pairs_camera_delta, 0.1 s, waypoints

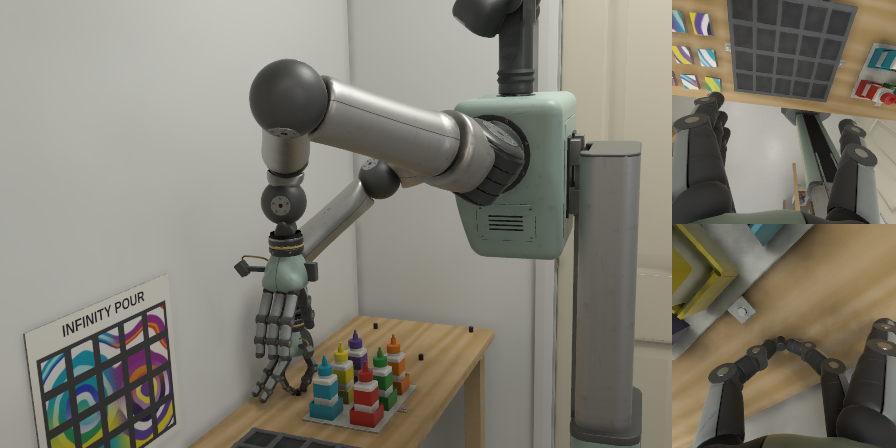R -93 384 1783, 5 98 20, -86 14 -50, 9, tips 0 -18 145, 23 97 134, 0 9 147, -23 95 136. L -77 191 1310, 4 98 20, 37 -20 91, 126, tips 0 76 145, 23 -74 147, 0 -74 147, -23 -74 147. Base. Camera 1575, -4 -98 -20

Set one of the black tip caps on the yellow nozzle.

R: position x=+31 y=-78 z=-29 rotation rx=-0.2 ry=-0.6 rz=-0.1 grip=-9 thumb thumb_x=+0 thumb_y=+4 thumb_z=-1 index index_x=+0 index_y=-6 index_z=+4 middle middle_x=+0 middle_y=-6 middle_z=-2 ring ring_x=+0 ring_y=-3 ring_z=+2 | L: position x=+0 y=+0 z=+0 rotation rx=+0.0 ry=+0.0 rz=+0.1 | base forward=+0 left=+0 turn_left=+0.0
